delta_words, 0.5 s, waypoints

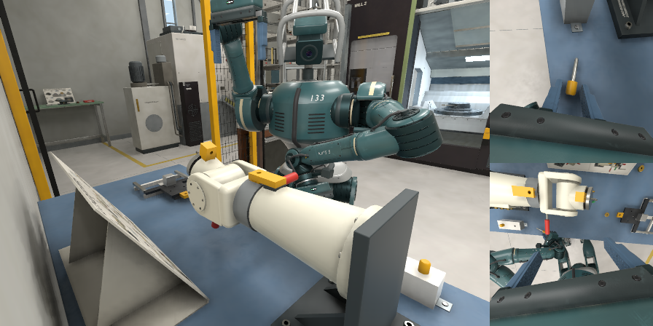R -13 -47 650, 0 100 0, -86 0 50, 110. L 193 398 607, 22 79 -57, -94 0 -35, 32. Base. Camera 417, -1 32 95, 100 4 0

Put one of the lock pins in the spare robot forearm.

R right 0 L left 1 tipaway 0 close 30 B500500500
